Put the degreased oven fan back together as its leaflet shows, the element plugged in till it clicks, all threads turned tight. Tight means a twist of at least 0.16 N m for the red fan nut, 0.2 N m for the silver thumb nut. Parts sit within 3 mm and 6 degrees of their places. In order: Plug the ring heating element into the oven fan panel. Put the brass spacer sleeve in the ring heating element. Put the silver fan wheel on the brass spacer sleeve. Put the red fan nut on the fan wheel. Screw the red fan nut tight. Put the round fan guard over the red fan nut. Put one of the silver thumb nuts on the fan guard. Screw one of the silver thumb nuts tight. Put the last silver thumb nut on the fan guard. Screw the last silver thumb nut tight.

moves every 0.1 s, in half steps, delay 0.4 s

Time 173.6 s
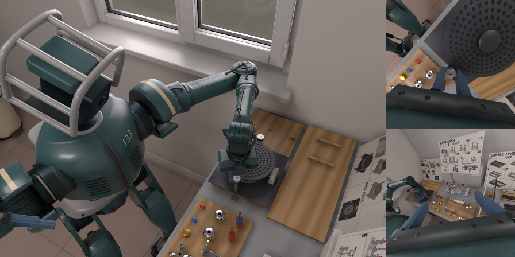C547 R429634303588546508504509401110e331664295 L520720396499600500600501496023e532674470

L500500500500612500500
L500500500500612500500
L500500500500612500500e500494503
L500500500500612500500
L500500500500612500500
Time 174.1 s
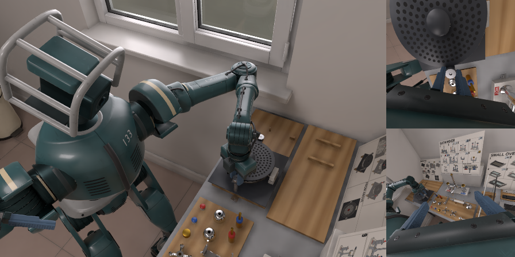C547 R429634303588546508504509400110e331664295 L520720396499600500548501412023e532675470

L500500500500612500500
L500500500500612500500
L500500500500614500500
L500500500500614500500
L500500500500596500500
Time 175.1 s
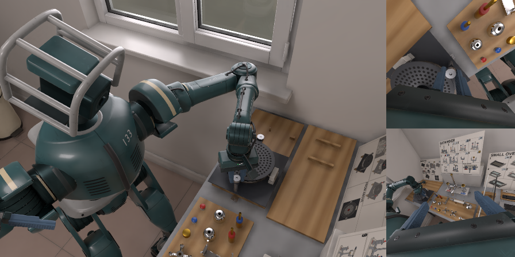C547 R429634303588546508504509400110e330664295 L520720396499600500400499495023e532675469

hold
hold
hold
L500500500500484500500
L500500500500442500500
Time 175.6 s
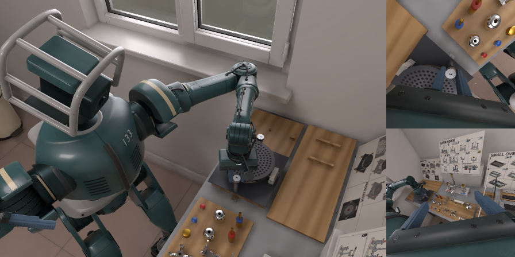C547 R429634303588546508504509400110e330664295 L520720396499600500400499502030e532675469

L500500500500404500500
L500500500500390500500e500494503
L500500500500388500500
L500500500500388500500
L500500500500388500500
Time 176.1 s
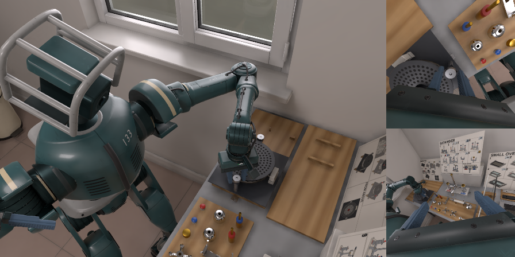C547 R429634303588546508504509400110e330664295 L520720396499600500403499474033e532675469

L500500500500388500500
L500500500500388500500
L500500500500388500500
L500500500500386500500
L500500500500386500500e500494503
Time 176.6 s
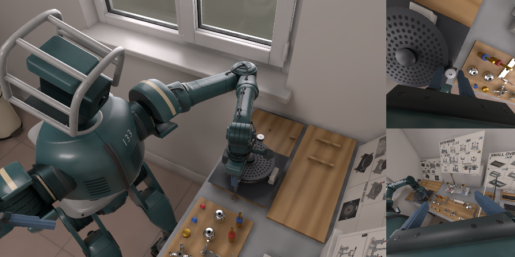C547 R429634303588546508504509400110e330664295 L520720396499600500472500404033e532675470

L500500500500388500500
L500500500500388500500
L499500502502388501500
L500500500502388501500
L500500500500388500500
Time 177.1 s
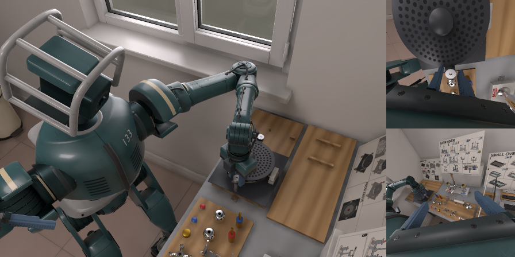C547 R429634303588546508504509400110e330664295 L520720396499600500568501427033e532675470

L500500500500388500500
L500500500500388500500
L500500500500388500500e500494503
L500500500500388500500
L500500500500388500500
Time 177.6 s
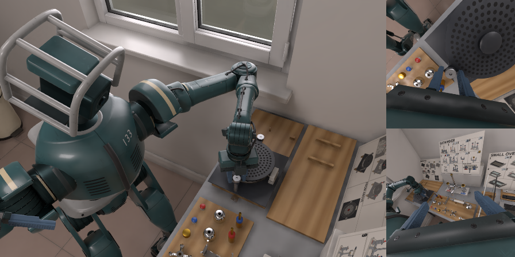C547 R429634303588546508504509400110e330664295 L520720396499600500598501520033e532675470

L500500500500388500500
L500500500500388500500
L500500500500388500500
L500500500500388500500
L500500500500388500500
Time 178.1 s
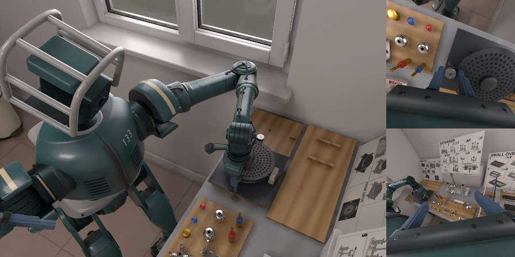C547 R429634303588546508504509400110e330664295 L520720396499600500533500594033e532674470

L500500500500388500500e500494503
L500500500500404500500
L500500500500446500500
hold
hold
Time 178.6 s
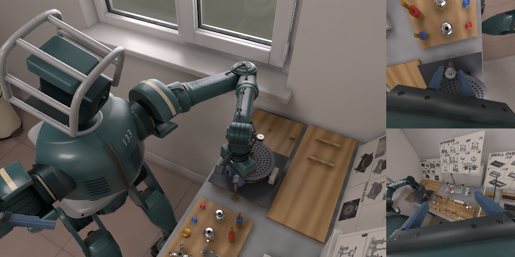C547 R429634303588546508504509400110e330664295 L520720396499600500437499577033e532675470

L500500500500500500481
hold
hold
hold
L498500499500518500500
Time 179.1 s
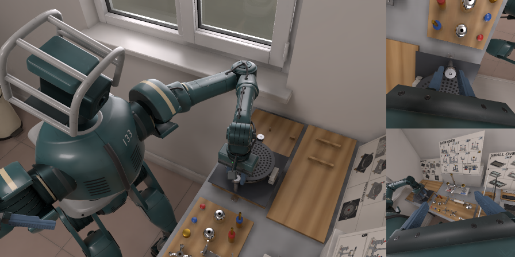C547 R429634303588546508504509400110e331664295 L520720396499600500414499552033e532674470

L498500499500560500500
L498500499500596500500
L498500499500610500500
L498500499500612500500
L497500500500612500500
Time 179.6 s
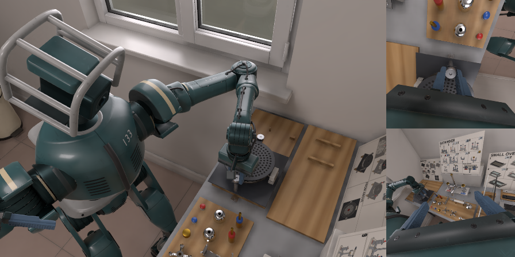C547 R429634303588546508504509400110e331664295 L520720396499600501420499560023e532674470

L497500500500614500500
L497500500500614500500
L497500500500612500500
L499500502502612501500e501492498
L499500502502614501500
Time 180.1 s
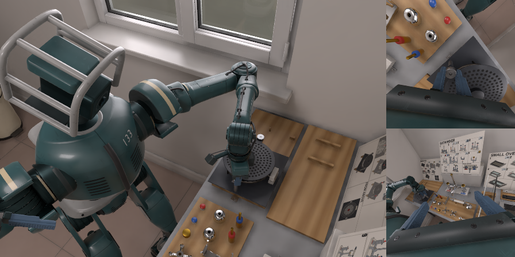C547 R429634303588546508504509400110e331664295 L520720396500600500507500600023e532675470

L499500502500612500500
L499500502500612500500
L499500502502612501500
L499500502502612501500
L499500502500612500500
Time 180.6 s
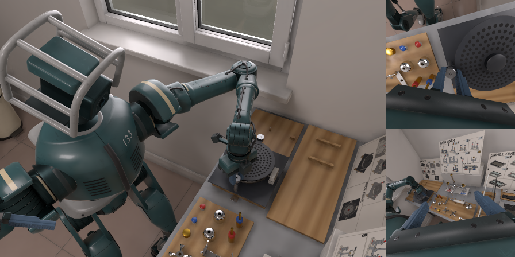C547 R429634303588546508504509401110e331664295 L520720396499600500589500545023e532674470

L499500502500612500500
L499500502500612500500
L500500500500612500500
L500500500500612500500
L500500500500612500500
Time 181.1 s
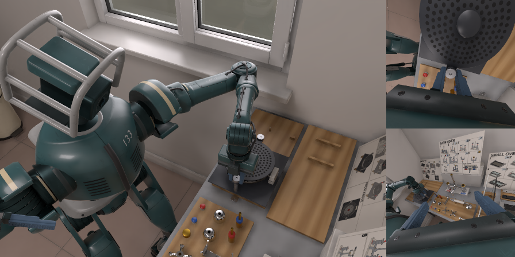C547 R429634303588546508504509401110e331664295 L520720396499600500585501447023e532675470

L500500500500612500500e500494503
L500500500500612500500
L500500500500612500500
L500500500500614500500
L500500500500614500500
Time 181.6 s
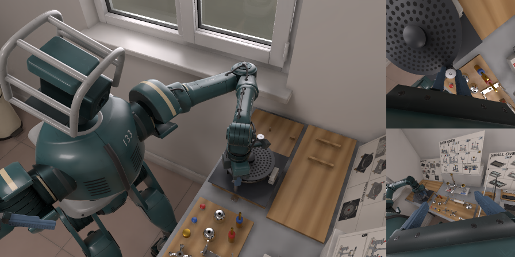C547 R429634303588546508504509400110e331664295 L520720396499600500499500400023e532675470

L500500500500612500500
L500500500500612500500
L500500500500596500500
L500500500500552500500
L500500500500516500500
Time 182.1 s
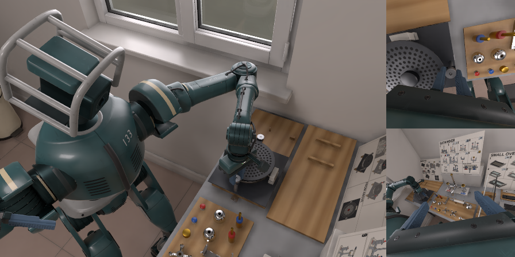C547 R429634303588546508504509400110e331664295 L520720396499600500414499449023e532675470

hold
hold
L498500499500500500510
hold
L500500500
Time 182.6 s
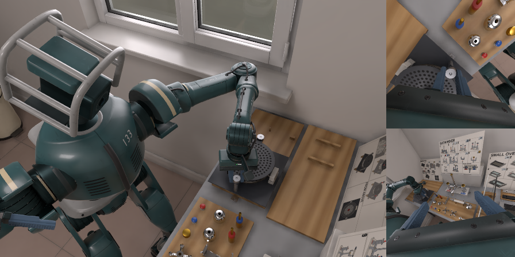C547 R429634303588546508504509400110e331664295 L520720396499600501400499501023e532675470

hold
L500500500500482500500
L500500500500440500500
L500500500500406500500e500496503
L500500500500390500500
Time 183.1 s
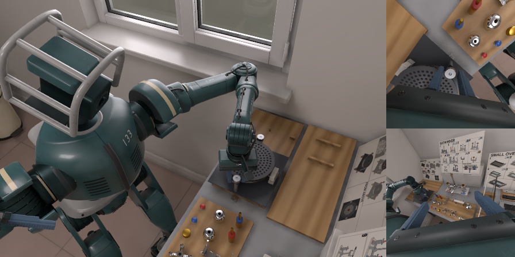C547 R429634303588546508504509400110e331664295 L520720396499600501400499501033e532675469

L500500500500388500500
L500500500500388500500
L500500500500388500500
L500500500500388500500
L500500500500388500500e500494500
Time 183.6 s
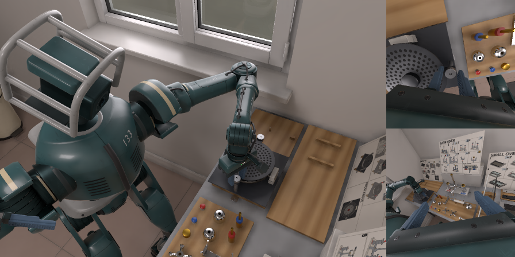C547 R429634303588546508504509401110e331664295 L520720396499600500422499437033e532675470

L500500500500388500500
L500498500500388500500
L500500500500388500500
L500500500502388501500
L500500500502388501500
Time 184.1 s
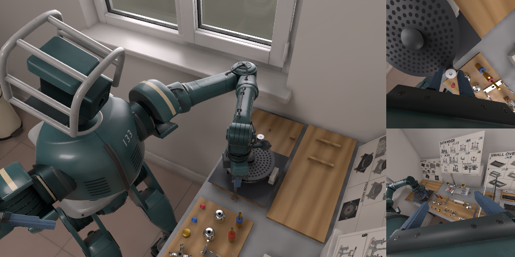C547 R429634303588546508504509400110e331664295 L520720396499600500513500401033e532675470

L500500500500388500500
L500500500500388500500
L500500500500386500500e500494500
L500500500500386500500
L500500500500388500500
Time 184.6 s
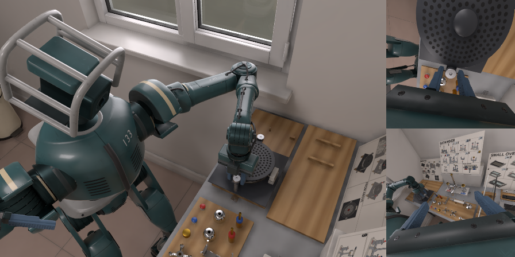C547 R429634303588546508504509400110e331664295 L520720396499600500592501460033e532675470

L500500500500388500500
L500500500500388500500
L500500500500388500500
L500500500500388500500
L500500500500388500500
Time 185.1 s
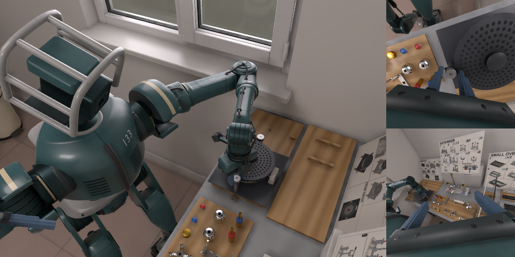C547 R429634303588546508504509400110e331664295 L520720396499600500581501558033e532674470

L500500500500388500500e500494503
L500500500500388500500
L500500500500388500500
L500500500500388500500
L500500500500404500500
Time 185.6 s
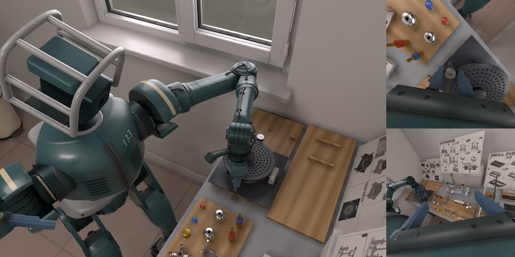C547 R429634303588546508504509400110e331664295 L520720396499600500492500600033e532675470

L500500500500446500500
hold
hold
L500500500500502500481
hold
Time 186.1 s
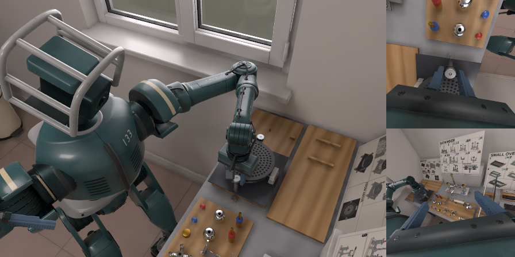C547 R429634303588546508504509400110e330664295 L520720396499600500415499553033e532674470

hold
hold
L500500500500516500500
L500500500500558500500
L500500500500596500500
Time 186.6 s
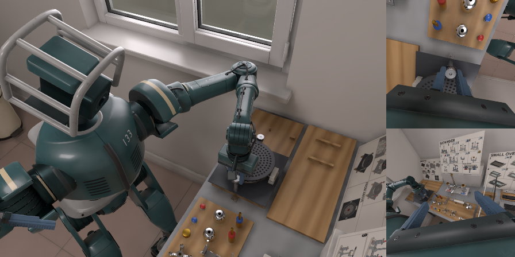C547 R429634303588546508504509401110e330664295 L520720396499600500414499551024e532674470

L500500500500610500500
L500500500500612500500
L500500500500612500500e500494503
L500500500500612500500
L500500500500612500500
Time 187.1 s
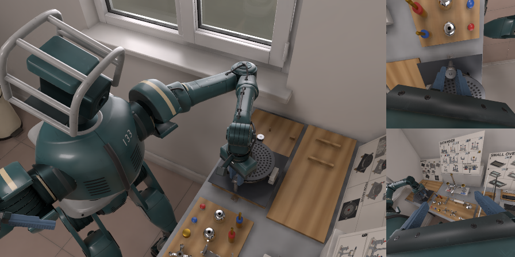C547 R429634303588546508504509400110e330664295 L520720396499600500448499585023e532675470

L500500500500612500500
L500500500500612500500
L500500500500612500500
L500500500500612500500
L500500500500614500500
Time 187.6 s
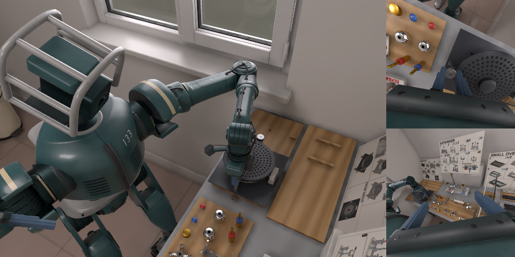C547 R429634303588546508504509400110e331664295 L520720396499600500546500589023e532674470

L500500500500614500500
L500500500500612500500
L500500500500612500500e500494503
L500500500500612500500
L500500500500612500500
